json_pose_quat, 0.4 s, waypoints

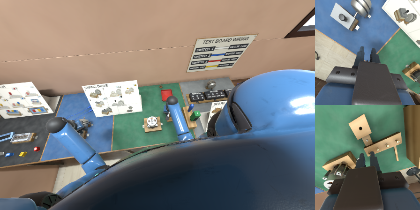R 384 -250 923, 0 1 -100, -50 -87 -1, 18. L 461 354 1048, 20 5 -98, 21 -98 0, 22. Base. Camera 91 -25 1740, 45 -19 -87, -39 -92 0
{"right": {"position": [0.384, -0.250, 0.923], "rotation": [0.003, -0.966, 0.257, 0.000], "gripper": 0.018}, "left": {"position": [0.461, 0.354, 1.048], "rotation": [0.013, -0.989, -0.106, -0.105], "gripper": 0.022}, "base": [0.000, 0.000, 0.000]}

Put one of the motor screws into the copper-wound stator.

{"right": {"position": [0.377, -0.252, 0.883]}}
